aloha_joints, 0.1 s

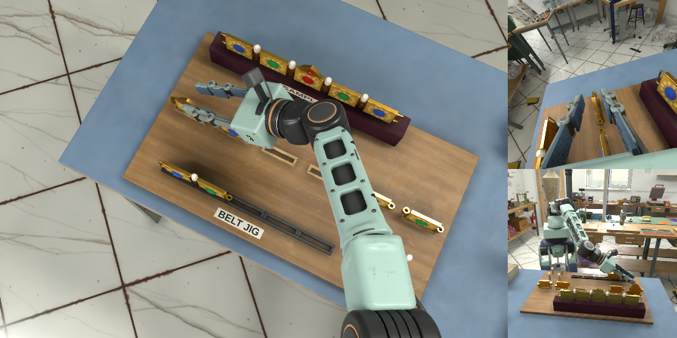R joints -5 72 11 51 62 46 75, 767 333 124, 29 80 -53, 94 -34 -1, 35. Torso joints 436. Base. Camera 408 189 1039, 25 3 -97, 12 -99 0
[-0.088, 1.255, 0.185, 0.891, 1.088, 0.808, 1.308, 0.26, 0.436, 0.000, 0.000, 0.000]

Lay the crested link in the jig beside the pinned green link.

[-0.088, 1.264, 0.186, 0.885, 1.088, 0.807, 1.304, 0.23, 0.436, 0.000, 0.000, 0.000]
